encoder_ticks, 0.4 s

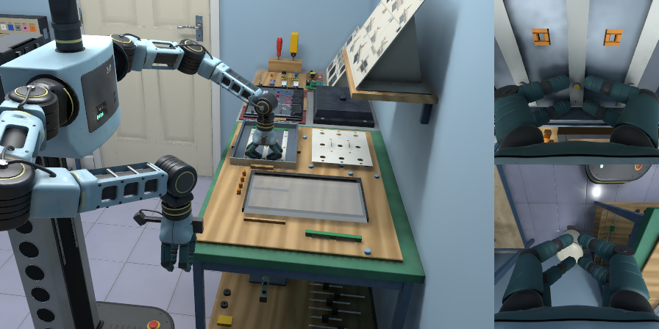R joints 82 77 -98 125 -101 78 139, 373 -290 114, 0 0 -100, 0 100 0, 5, tips 19 -12 128, 19 9 127, -19 9 127, -19 -9 127. L joints 73 57 -100 72 -91 64 15, 503 401 9, 0 -2 -100, 100 -2 0, 15, tips 19 16 109, 19 -15 109, -19 -15 109, -19 16 109. Torso joints 733. Base. Camera 592 -1045 777, -9 88 -47, 99 11 2
2978,2925,930,3473,897,2933,3635,5,19,-12,128,19,9,127,-19,9,127,-19,-9,127,2874,2702,912,2870,1015,2772,2214,15,19,16,109,19,-15,109,-19,-15,109,-19,16,109,733,0,0,2048

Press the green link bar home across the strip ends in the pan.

2976,2925,929,3472,895,2931,3635,23,19,-19,131,19,20,131,-19,20,131,-19,-20,131,2912,2747,919,2953,1000,2815,2236,15,19,16,109,19,-15,109,-19,-16,109,-19,16,109,733,0,0,2048
